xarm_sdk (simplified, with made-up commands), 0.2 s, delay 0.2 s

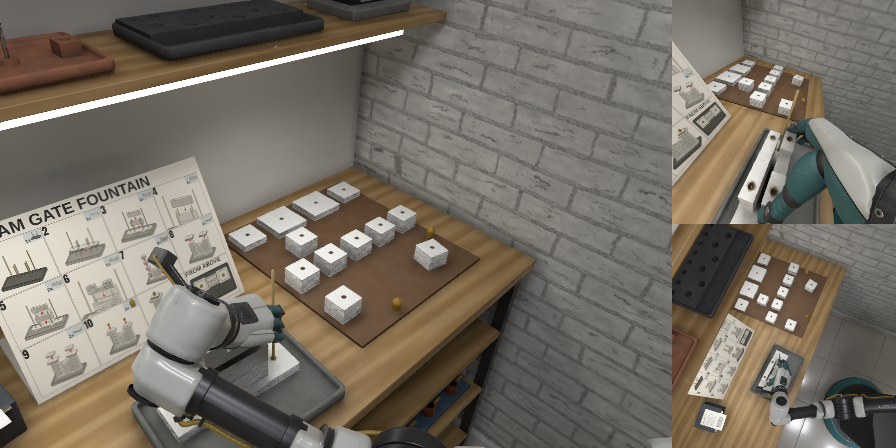R 652 -322 954, 35 -22 -91, -49 -87 2, 96, tips 15 -17 120, 21 111 122, 4 110 123, -12 106 122, -28 102 103. Base. Camera 333 190 1575, 26 -79 -56, -94 -35 6
arm.set_servo_cartesian([652.3, -321.9, 954.2, 178.9, -24.3, -28.9])
arm.set_gripper_position(850)
arm.move_thumb(15.5, -17.5, 120.0)
arm.move_index(20.9, 110.8, 121.8)
arm.move_middle(4.0, 110.1, 122.6)
arm.move_ring(-12.3, 105.7, 121.7)
arm.move_little(-27.7, 102.4, 103.3)
base.move(0.0, 0.0, 0.0)

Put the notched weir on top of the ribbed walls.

arm.set_servo_cartesian([651.7, -322.3, 936.2, 178.9, -24.3, -29.0])
arm.move_thumb(14.8, -14.2, 121.0)
arm.move_index(20.7, 105.6, 123.7)
arm.move_middle(3.9, 108.6, 122.9)
arm.move_ring(-12.3, 105.6, 121.7)
arm.move_little(-28.3, 104.5, 102.5)
